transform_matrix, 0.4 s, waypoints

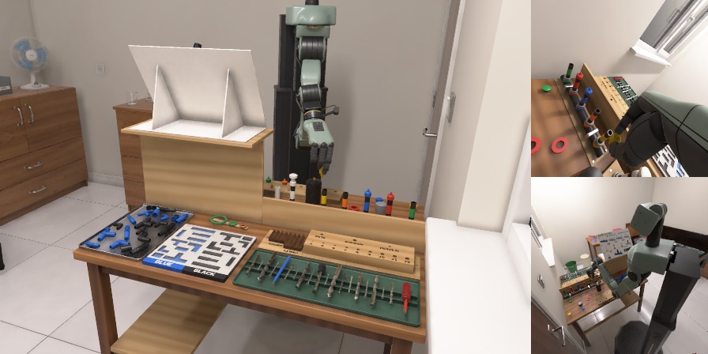R 643 -79 182, 0 2 -100, 100 3 0, 7, tips 19 38 148, 22 73 150, 8 54 76, -13 52 67. Base. Camera 1927 -451 642, -93 13 -35, 13 99 2
matrix: -0.034 0.999 0.003 0.643 0.999 0.034 0.019 -0.079 0.019 0.004 -1.000 0.182; gripper: 0.007; thumb: 0.019 0.038 0.148; index: 0.022 0.073 0.150; middle: 0.008 0.054 0.076; ring: -0.013 0.052 0.067
base: 0.000 0.000 0.000

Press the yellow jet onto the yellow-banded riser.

matrix: 0.030 0.999 0.015 0.680 0.999 -0.031 0.012 -0.078 0.012 0.014 -1.000 0.156; gripper: 0.000; thumb: 0.022 0.049 0.146; index: 0.023 0.063 0.147
